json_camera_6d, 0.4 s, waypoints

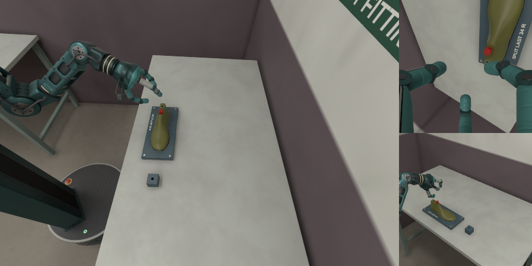R -181 -155 719, 54 34 77, -74 -24 63, 63, tips 0 -40 152, 34 20 152, -34 20 152. Base. Camera 724, 4 -57 -82
{"arm": {"position": [-0.181, -0.155, 0.719], "rotation": [-0.399, 0.910, -0.115, -0.737, -0.244, 0.630], "gripper": 0.063, "thumb": [0.000, -0.040, 0.152], "index": [0.034, 0.020, 0.152], "middle": [-0.034, 0.020, 0.152]}, "base": [0.000, 0.000, 0.000]}

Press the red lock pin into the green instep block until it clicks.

{"done": true}
